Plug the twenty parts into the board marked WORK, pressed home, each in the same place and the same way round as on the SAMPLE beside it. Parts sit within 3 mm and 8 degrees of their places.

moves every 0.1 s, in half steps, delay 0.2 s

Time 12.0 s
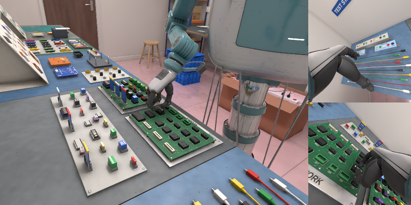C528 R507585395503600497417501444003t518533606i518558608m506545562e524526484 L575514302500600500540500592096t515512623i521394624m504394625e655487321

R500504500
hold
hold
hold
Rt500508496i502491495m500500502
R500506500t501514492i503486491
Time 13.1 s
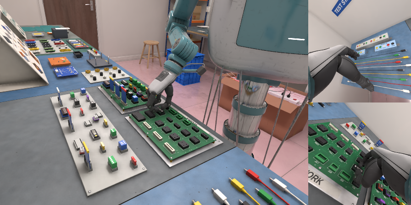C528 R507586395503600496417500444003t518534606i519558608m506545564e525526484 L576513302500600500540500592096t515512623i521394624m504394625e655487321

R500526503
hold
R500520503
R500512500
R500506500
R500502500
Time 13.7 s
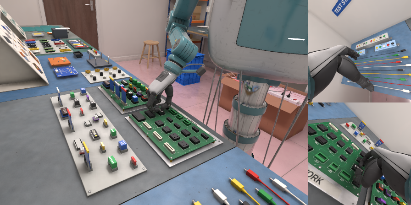C528 R507587396503600496417500444003t518534605i519559607m506545563e525526484 L576514302500600500540500592096t515512623i521394624m504394625e655487321

R500500500
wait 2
Rt501509495i501491495
R500500500t500500499i500499500
Rt500499500i500501500
R500496500t500498500i500502500
R500486500t500497501i500503500
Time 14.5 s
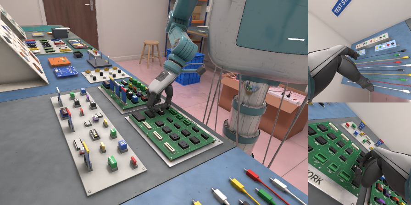C528 R507586395503600497417501444003t518533606i519558608m506545563e525526484 L575514302500600500540500592096t515512623i521394624m504394625e655487321

R497476497t500496500i500506500m500500502
R483474489t500496500i499507500m500499506
R464476474501500498500t499497500m500498507e464508474
R443480459503500500500m500499507e450514457
R425484446i499500499m500500505e446516443
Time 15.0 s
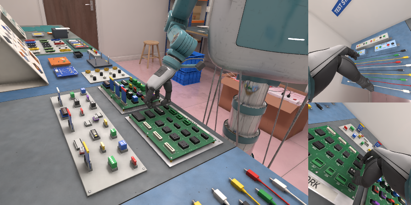C528 R505581394503600497417501444011t518529606i519565608m506544567e523526483 L575513302500600500540500592096t515512623i521394624m504394625e655487321

R416490439503502500500m500501504e445514435
R410494436503502500500
R410500436
R410504436502500501500
R413508439503502500500
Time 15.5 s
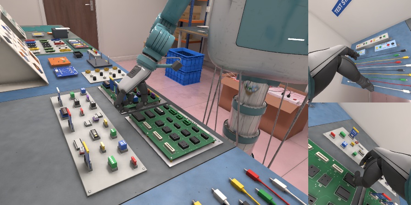C528 R484578379503600500417503445012t517527607i518566607m506544574e509529468 L575513302500600500540500592096t515512623i521394624m504394625e655487321

R420512442503502500500
R437518454
R454522468
R476526485
R494528495
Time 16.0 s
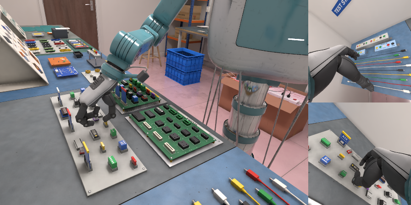C528 R463582364504600502416504446012t517527607i517566607m506544574e500530449 L575514301500600500540500592096t515512623i521394624m504394625e655487321

R501530498
R500526500
R500516500502500501500
hold
hold
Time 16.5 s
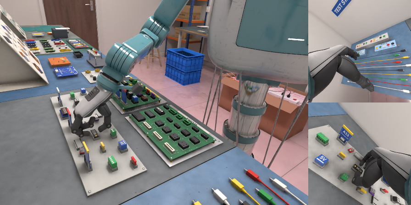C528 R461589363503600502416504446012t517527607i517566607m506544574e501530446 L575514302500600500540500592096t515512623i521394624m504394625e655487321

hold
Rt500505500i500496501
hold
Ri500495500
Rt500503500i501494500
Ri501494500
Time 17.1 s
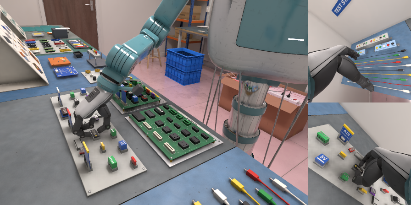C528 R461589363503600503416504446007t517531607i518563608m506544574e501531445 L575514302500600500540500592096t515512623i521394624m504394625e655487321

Ri500497500
Rt500502500i500500499
Rt500500499i500497498
Rt501501498i501495497m500500497
hold
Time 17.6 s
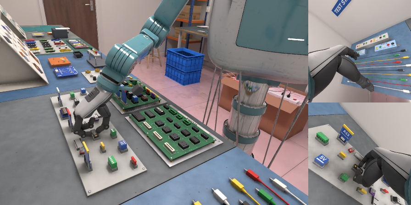C528 R461589363503600503416504446003t517534607i518560608m506544574e501530445 L575514302500600500540500592096t515512623i521394624m504394625e655487321

R500498500t501503498i501495498m500500497
R500494500m500500497
R500490500m500500497
R500486500m500500497
R500488500m500500497
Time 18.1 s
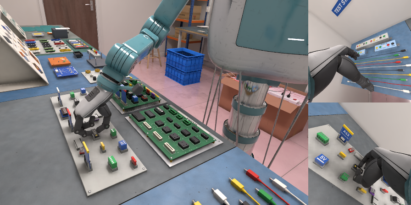C528 R461588363503600503416504446003t518533606i518558608m506544570e501530445 L575514302500600500540500592096t515512623i521394624m504394625e655487321

R500494500
R500498500m500500497
hold
Rm500500497
R506494505
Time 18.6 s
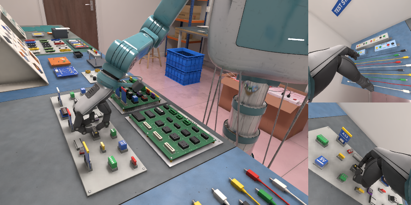C528 R461586363503600503416504446003t518533606i519558608m506544566e500530446 L575514302500600500540500592096t515512623i521394624m504394625e655487321

R518482513
R533474526498500499500m500501499e500496537
R547472535498498499500
R563478546
R577486555500498497500
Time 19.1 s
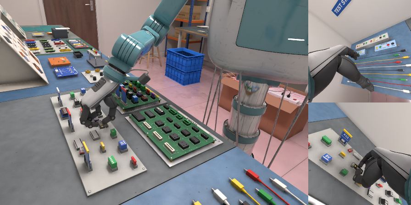C528 R466582367503600502416504446003t518533606i519558608m506544563e501530450 L575514302500600500540500592096t515512623i521394624m504394625e655487321

R584496561
R587504564500498497500
R583510560500498497500
R569514551500498497500
R554518538500498497500e527490542
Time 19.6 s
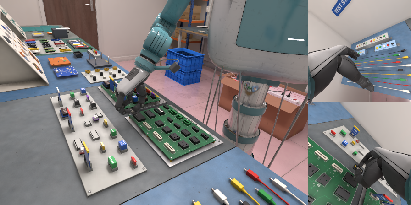C528 R488580382505600501417505444003t518533606i519558608m506545563e509529467 L575514302500600500540500592096t515512623i521394624m504394625e655487321

R539520528
R524516518
hold
hold
hold
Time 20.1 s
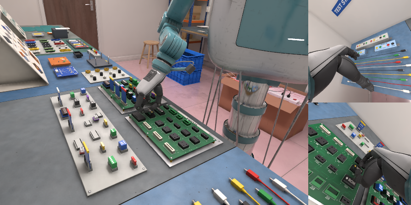C528 R499584391506600501418505443003t518533606i519558608m506545563e517527478 L575514302500600500540500592096t515512623i521394624m504394625e655487321

R500504500498500499500
R500506500
R500506500
R500504500
hold
hold
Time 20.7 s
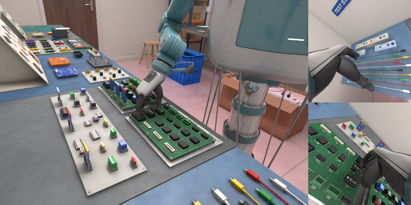C528 R499585390507600500418506443003t518533606i519558608m506545563e517527478 L575514302500600500540500592096t515512623i521394624m504394625e655487321

hold
R500502500t500508496i502491496m500500501
Rt500514493i503486492m500500502
R500506500t501517490i503483489m500500501
R502510501
R500516503t501518489i504482488m500500499
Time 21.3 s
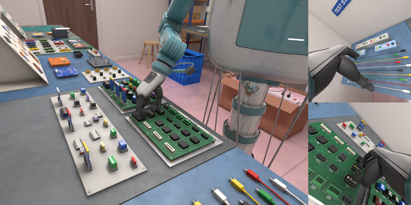C528 R499586390507600500418505443003t518533607i519558608m506545563e517527478 L575514302500600500540500592096t515512623i521394624m504394625e655487321

R502522504500498500500
R500526506t502518490
R500530506
hold
hold
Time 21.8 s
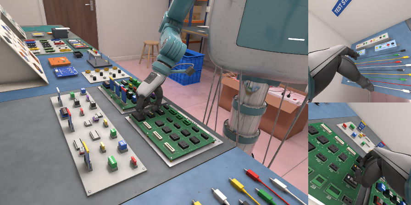C528 R499586390506600499419504442003t518533606i519558608m506545563e518527478 L576513302500600500540500592096t515512623i521394624m504394625e655487321

R499522504
R500514503
R499508502
R500502500
R500502500
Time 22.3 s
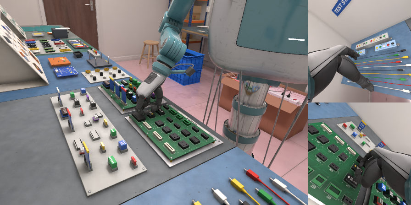C528 R499586390506600499419504442003t518533606i519558607m506545563e517527478 L576514302500600500540500592096t515512623i521394624m504394625e655488321

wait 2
R500502500t501510495i502490495
Rt500500499i500499500
R500500500t500499500i500501500
R500498500t500498500i499502500
R502488501t500497500i500503500
R499478502t499496500i499505500m500500501
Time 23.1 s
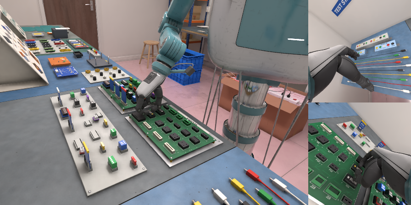C528 R499586390506600500419505442003t518533606i519558608m506545563e517527478 L575513302500600500540500592096t515512623i521394624m504394625e655487321

R484474500t499492501i499509500m500499505
R467476498500502500500t499495500m500498507
R450478497499502502500m500499508
R434482497500502503500m500500506e456482496
R416488497m500501504
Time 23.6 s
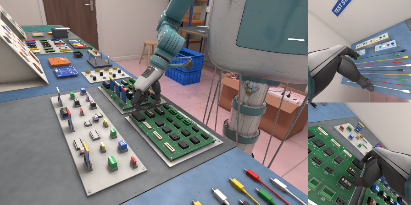C528 R496581391506600500418505443015t517525607i518566608m506544567e515526478 L575513302500600500540500592096t515512623i521394624m504394625e655487321

R400490497500502503500
R395494497
R395498497502502504500m500500501
R395500497500502506500
R395502497499502504500
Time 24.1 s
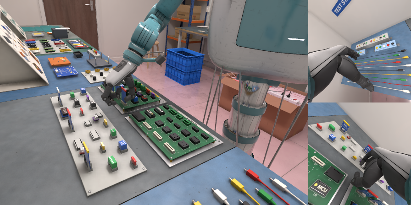C528 R473578390504600500417504444016t517525607i517568608m506544574e502521476 L575514302500600500540500592096t515512623i521394624m504394625e655487321

R395506497e455478475
R398510497500502503500e458480469
R409512496
R425514499499502504500
R445518500
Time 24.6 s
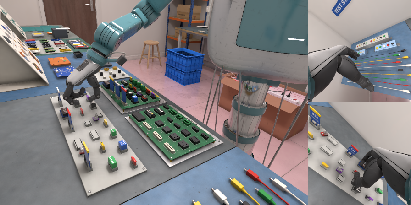C528 R445579389502600500416502445016t517525607i517568608m506544574e490516469 L575514302500600500540500592096t515512623i521394624m504394625e655487321

R462522499500500503500
R480522499
R496524499
R500524500
R500522500
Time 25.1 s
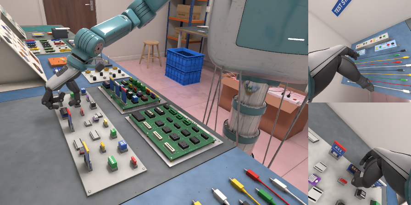C528 R431584388500600500416500446016t517525607i517568608m506544574e487516462 L575514302500600500540500592096t515512623i521394624m504394625e655487321

R500512500
hold
hold
Rt500503500i500497500
Rt500505500i500494500
hold
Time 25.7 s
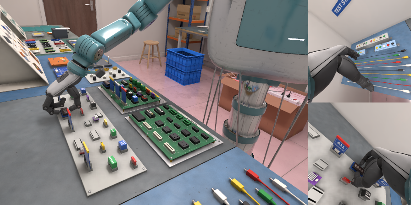C528 R431588388500600500416500446016t517525607i517568608m506544574e488517461 L575514302500600500540500592096t515512623i521394624m504394625e655487321

Ri500494500
Rt500502500i501494500
Rt500497500i500499499
Rt500500499i500498498m500500499
Rt500502498i500497497m500500497
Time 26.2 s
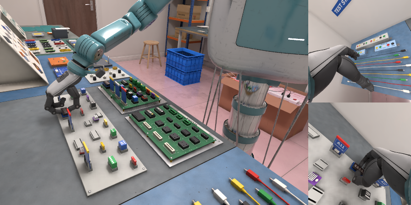C528 R431588388500600500416500446008t517530607i518561609m506544574e488517461 L575514302500600500540500592096t515512623i521394624m504394625e655487321

hold
R500496500t501504499i501496499m500500497
R500492500i501495499m500500497
R500486500t500503499m500500497
R500484500m500500497
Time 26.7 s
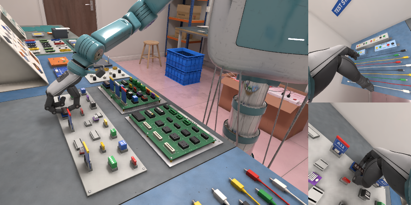C528 R431588388500600500416500446007t518530606i518561608m507544571e488517461 L575514302500600500540500592096t515512623i521394624m504394625e655487321

Rm500500497
hold
Rm500500497
hold
R503498500m500500497
R516492500
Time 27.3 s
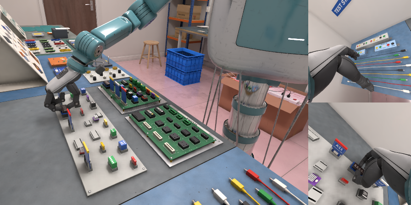C528 R431585388500600500416500446006t518531607i518561608m507544566e487516462 L575514302500600500540500592096t515512623i521394624m504394625e655487321

R531486500
R549480498m500501499
R568480497
R588482496500498497500
R603488496
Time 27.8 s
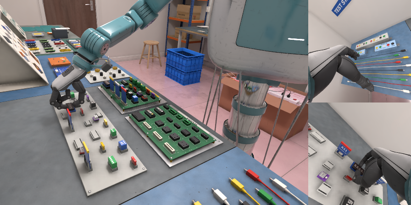C528 R437583388499600500416499446006t518531607i518561608m507544563e489517465 L575514302500600500540500592096t515512623i521394624m504394625e655487321

R609492496e537518524
R612498495500500497500
R612506495501498496500
R606510496
R595512497500498497500
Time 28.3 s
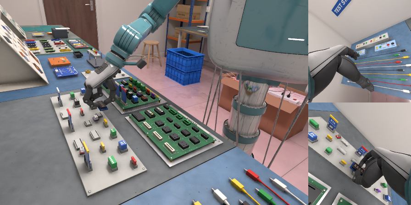C528 R464579387501600499416500445007t518531607i518561608m507545563e499521472 L575514302500600500540500592096t515512623i521394624m504394625e655487321

R579512497
R559512498
R541512498
R521506497
R507502498
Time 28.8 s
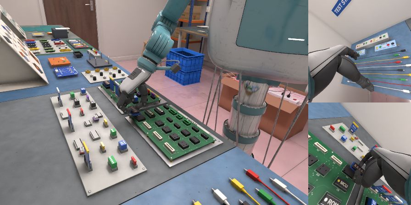C528 R487582386503600499417502444007t518531607i518561608m507545563e512528474 L575514302500600500540500592096t515512623i521394624m504394625e655487321

R500500500
hold
hold
hold
R500502500
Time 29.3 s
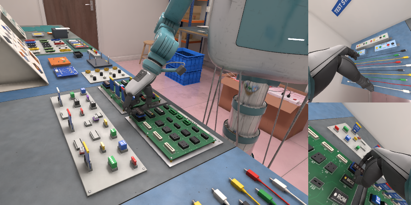C528 R490583386503600499417502444007t518531607i518561608m507545563e513528473 L575514302500600500540500592096t515512623i521394624m504394625e655487321

R500506500498500499500
R500508500i501494496
R497508500
R499508502
hold
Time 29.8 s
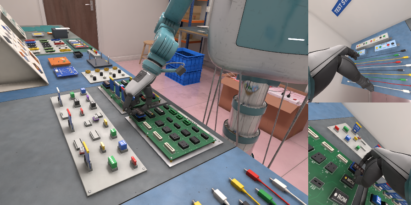C528 R490584386503600499417502444007t518531606i518561608m507545563e514528474 L575514302500600500540500592096t515512623i521394624m504394625e655487321

hold
Rt500506497i502489495m500500501
Rt500512494i503484491m500500502
R499512502t501516491i504481488m500500501
R499518502
R499522502m500500499e497500497
R499526504t501516492
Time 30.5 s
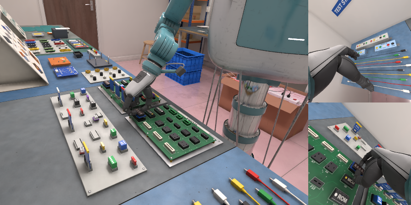C528 R490584386503600498417502444007t518531606i518561608m507545564e514528474 L576513302500600500540500592096t515512623i521394624m504394625e655487321

R499530504t502517491i504481489
R499532504
R500530506
hold
R499524504
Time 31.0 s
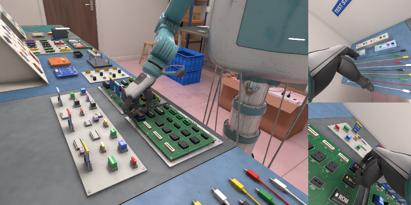C528 R490586386502600497417501444007t518531606i518561607m507545563e513528474 L576513302500600500540500592096t515512623i521394624m504394625e655487321

R500516503
R499510502
R500504500
hold
R500504500
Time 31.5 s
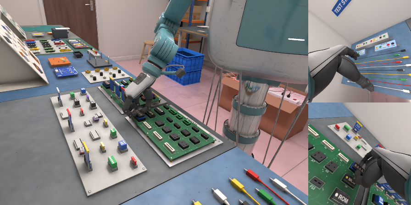C528 R490585386503600498417502444007t518531607i518561607m507545563e513528474 L575514302500600500540500592096t515512623i521394624m504394625e655487321

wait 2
Rt501510495i502490495
R499502502t500500499i500499500
Rt500499500i500501500
R500500500t500498500i500502500
Rt500497500i500503500
R500496500t499496501i499503500
R500484500t499494500i499506500m500499504
R498470499t499497500m500499507
R495462493500496500500m500498508
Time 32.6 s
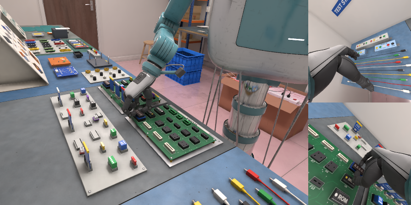C528 R490585386503600499417502444011t518528607i518563608m507545563e513528474 L575514302500600500540500592096t515512623i521394624m504394625e655487321

R492462488500492500500m500500506
R484468481500486500500t500501500m500500504
R481478476499482502500m500501503
R484494479499484502500
R489504485500490500500
